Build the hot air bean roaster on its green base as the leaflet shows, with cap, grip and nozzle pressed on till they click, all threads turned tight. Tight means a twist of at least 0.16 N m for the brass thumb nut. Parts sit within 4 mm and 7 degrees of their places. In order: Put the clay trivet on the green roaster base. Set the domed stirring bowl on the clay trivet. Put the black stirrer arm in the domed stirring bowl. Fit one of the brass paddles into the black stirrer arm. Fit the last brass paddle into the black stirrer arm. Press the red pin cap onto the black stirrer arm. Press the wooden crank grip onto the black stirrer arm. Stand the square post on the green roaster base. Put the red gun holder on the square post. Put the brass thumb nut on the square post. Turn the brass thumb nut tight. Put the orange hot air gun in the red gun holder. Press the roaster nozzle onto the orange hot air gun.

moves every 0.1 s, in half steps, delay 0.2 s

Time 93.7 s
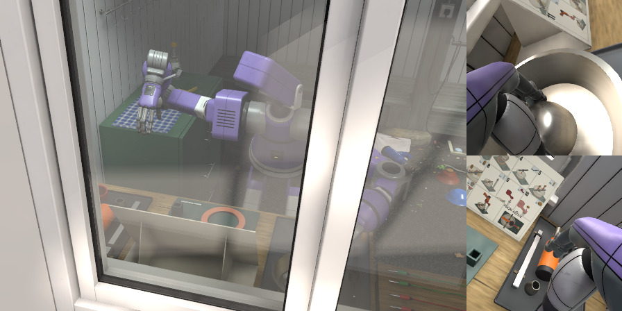C530 R438693627500600500478500402096t515488623i521606624m504606625r487607622e437698701 L565760512501600500596500526086t515505624i521406628m504401625r488401622e634705573

Lt500493500i501494498m500505500r500505500
Lt500493500m500505500r500505500
Lt500493500m500505500r500505500
Lt500493500m500505500r500505500
Lt500494500m500505500r500505500
Lt500499500i500492497m500505500r500505500
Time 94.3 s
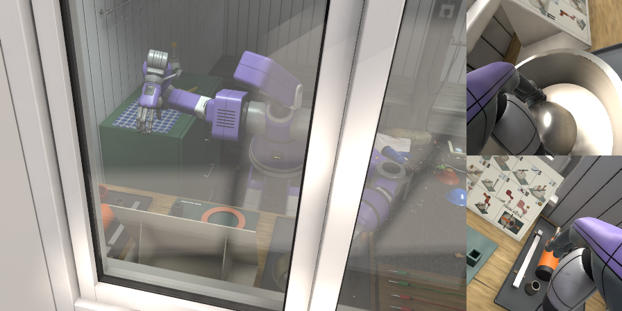C530 R438692627500600500478500402096t515488623i521606624m504606625r487607622e437698701 L565760512500600500596500526075t515496624i521404627m504408625r488408622e634705573

Lm500505500r500505500
Lt500492500i500496499m500502500r500497500
Lt501475498i500507502m500505500
Lt502460493i499517503m500510499
Lt502459490i499519502m500514498
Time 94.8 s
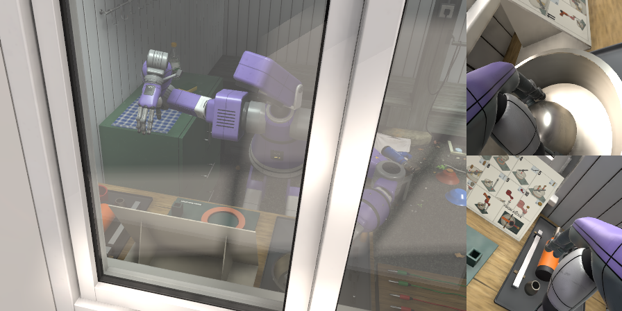C530 R438692627500600500478500402096t515488623i521606624m504606625r487607622e437698701 L565760512501600500596500526072t516493624i521402627m504412625r488412622e634705573

Lt502462490i499517501m501521497
L500496500i499517501m501522497r500502500
L500492500t501463490
L498480499
L498466499
